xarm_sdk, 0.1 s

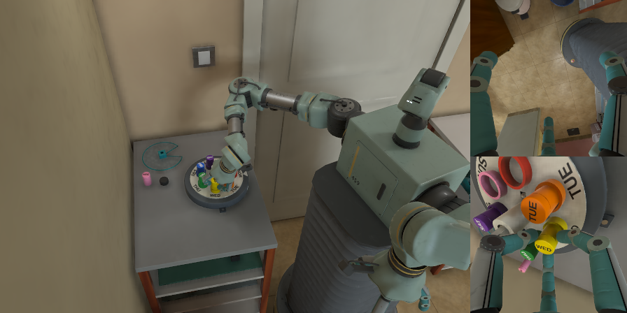R 420 -373 903, 15 -41 -90, 63 74 -23, 31, tips 0 -26 146, 18 11 145, -21 11 145. L 337 302 1220, 0 0 -100, 0 -100 0, 142, tips 0 82 147, 71 -41 147, -71 -41 147. Base. Camera 725 472 1930, -29 -64 -71, -91 41 0
right.set_servo_cartesian([420.3, -372.6, 903.1, -165.9, 21.6, 145.0])
right.set_gripper_position(187)
right.move_thumb(0.0, -25.6, 145.7)
right.move_index(18.4, 10.7, 145.0)
right.move_middle(-21.0, 11.5, 145.3)
left.set_servo_cartesian([337.4, 301.6, 1219.9, 179.9, 0.1, 0.1])
left.set_gripper_position(850)
left.move_thumb(0.0, 82.0, 146.6)
left.move_index(71.1, -41.1, 146.5)
left.move_middle(-71.1, -41.0, 146.5)
base.move(0.0, 0.0, 0.0)

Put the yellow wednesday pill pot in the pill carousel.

right.set_servo_cartesian([420.5, -372.7, 905.2, -165.9, 21.6, 145.0])
right.set_gripper_position(212)
right.move_thumb(0.0, -28.1, 145.8)
right.move_index(22.1, 12.8, 145.0)
right.move_middle(-23.8, 12.6, 145.4)
base.move(0.0, 0.1, 0.0)
